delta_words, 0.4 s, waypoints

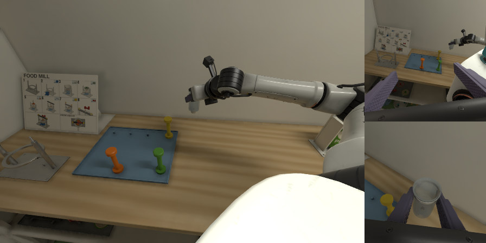R 49 295 580, -31 57 76, 93 0 38, 47. L -253 45 -216, 1 34 94, 97 -25 7, 128. Base. Head -43 36. Camera 1370, 0 59 81, 100 0 0

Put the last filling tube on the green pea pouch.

R right 105 up 2 near 15 cw 9 close 4 L right 0 B500500500
